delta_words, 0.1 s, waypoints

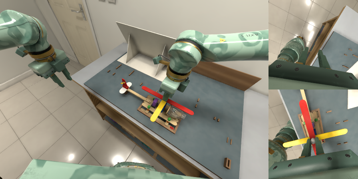R 135 353 243, 0 100 1, 60 0 80, 15. L -303 329 308, 0 100 0, 38 0 92, 33. Base. Camera 515, 0 78 62, 100 0 0

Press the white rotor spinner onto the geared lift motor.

R down 4 tipaway 0 close 15 L right 0
